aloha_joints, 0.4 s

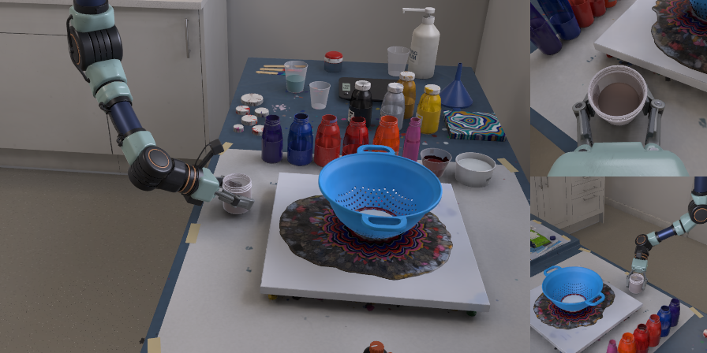R joints 10 -16 75 67 -67 66, 240 158 38, 29 81 -51, 94 -34 0, 62. Torso joints 536. Base. Camera 1102 -606 795, -61 59 -52, 69 72 1
[0.178, -0.284, 1.301, 1.174, -1.174, 1.148, 0.64, 0.536, 0.000, 0.000, 0.000]

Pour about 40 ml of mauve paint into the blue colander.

[0.170, -0.385, 1.645, 1.098, -1.272, 1.384, 0.54, 0.536, 0.000, 0.000, 0.000]
